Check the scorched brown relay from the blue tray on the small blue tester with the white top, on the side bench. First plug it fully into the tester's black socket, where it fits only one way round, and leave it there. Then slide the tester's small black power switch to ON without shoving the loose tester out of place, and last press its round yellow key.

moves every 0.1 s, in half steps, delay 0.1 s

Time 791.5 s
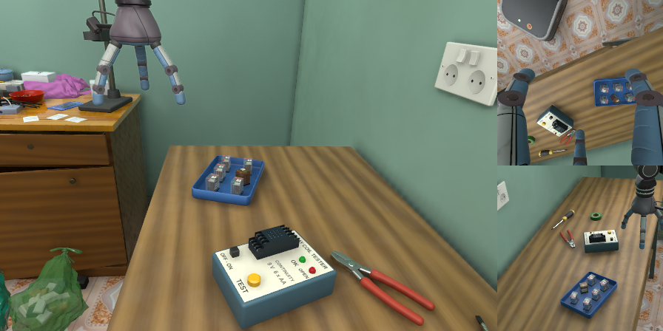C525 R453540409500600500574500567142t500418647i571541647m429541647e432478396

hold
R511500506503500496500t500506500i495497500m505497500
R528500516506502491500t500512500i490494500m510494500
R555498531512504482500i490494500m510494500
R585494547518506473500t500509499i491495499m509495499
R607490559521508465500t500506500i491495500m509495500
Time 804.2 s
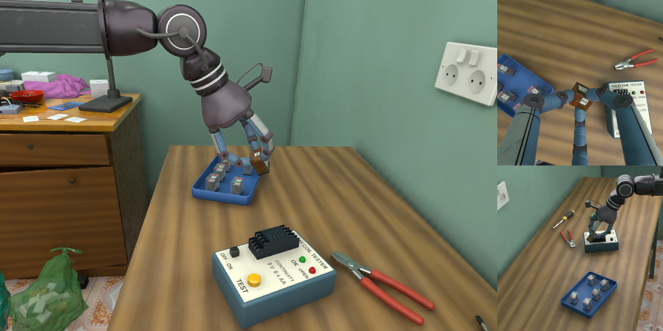C525 R509562389550585516485527405021t500482644i516509645m484509645e455510371

R507500442540576512500
R507500442539576512500
R507500442539574512500
R505500444537570509500
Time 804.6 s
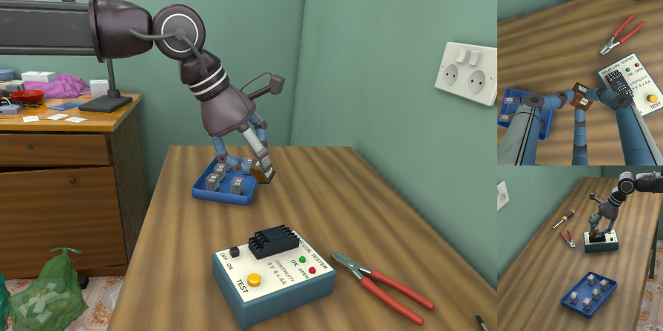C525 R510562380551585514448543427021t500482644i516509645m484509645e455510365

R504500450533564508500
R504500460527552507500
R503500472520538504500
R503500482512522502500
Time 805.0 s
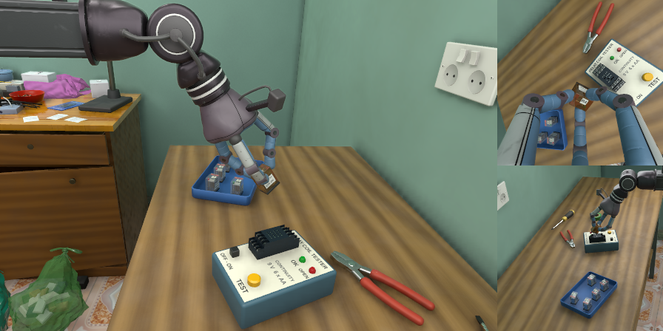C525 R511562373551585512427550453021t500482644i516509645m484509645e455510360

Rt500525485i462483468m536483470
R501500496502504500500
hold
hold
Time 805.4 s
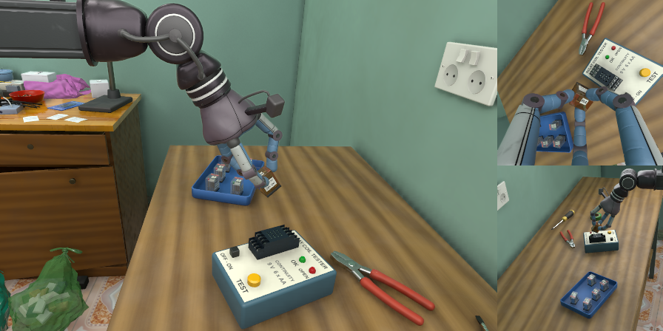C525 R511562372551585512425551458021t500482644i516509645m484509645e455510359

hold
R503506494499500506500
R509514487495500513500
R515524476493500523500
R522530470490500533500
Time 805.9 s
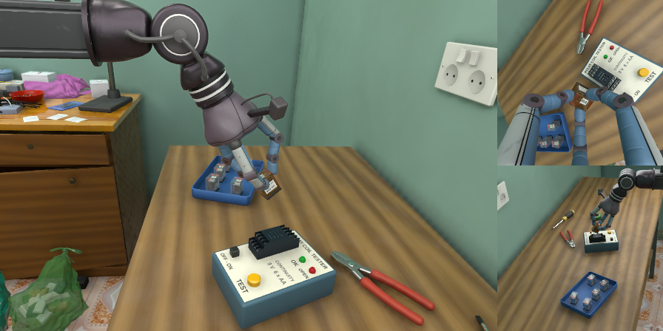C525 R512564371547588510422546458021t500482644i516509645m484509645e459510359

R526532462490500539500
R528530461490502543500
R528526463489502545500
R525522468489500545500
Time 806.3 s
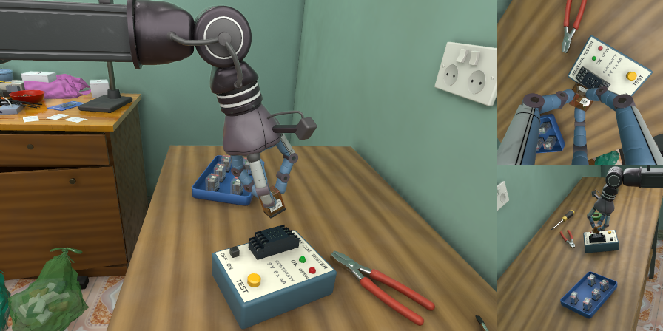C525 R516569365527596505414526456021t500482644i516509645m484509645e474510357

R519516477490500543500
R513510486492500539500
R507504493494500529500
R505502497496500522500
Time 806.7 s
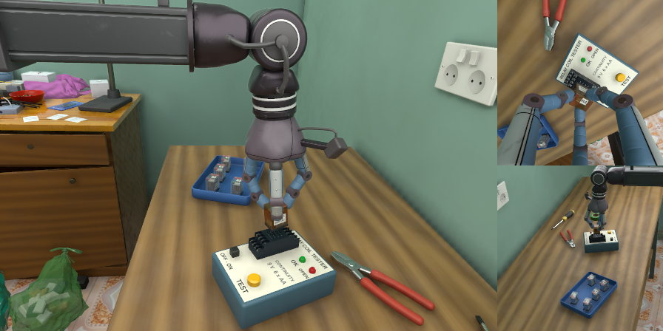C525 R518571362506600501411506455021t500482644i516509645m484509645e489510357

hold
R500500500
hold
R500500500500500502500t500524486i462483467m537483470
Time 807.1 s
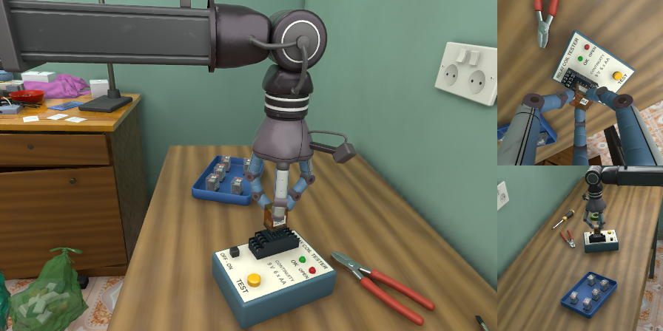C525 R518571361501600500411500455021t500482644i516509645m484509645e492510357

R500500500
hold
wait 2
R500508500e498510500
R500520500e498522500
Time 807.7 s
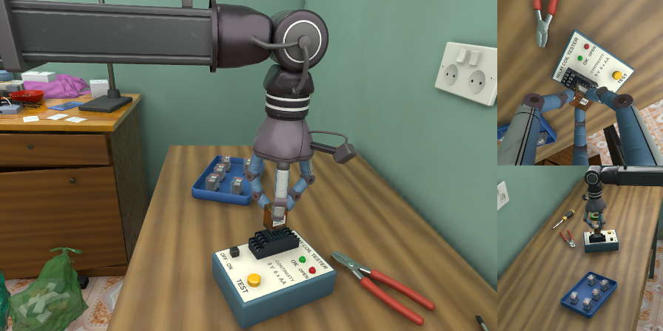C525 R518571361500600500411500455021t500482644i516509645m484509645e493510357

R500530500e498530500
R500528500e498528500
hold
hold
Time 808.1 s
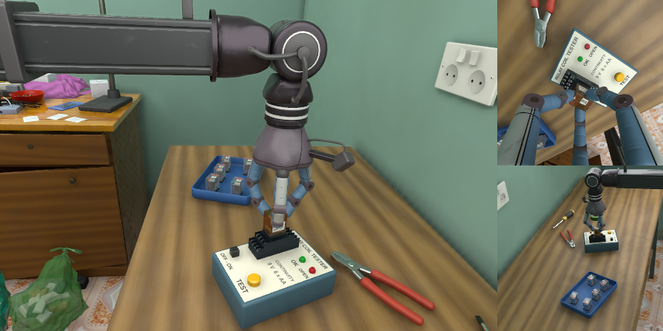C525 R518575361500600500411500455020t500482644i516509645m484509645e493514357

Rt500526483i465480471m535480471
hold
hold
R502506500
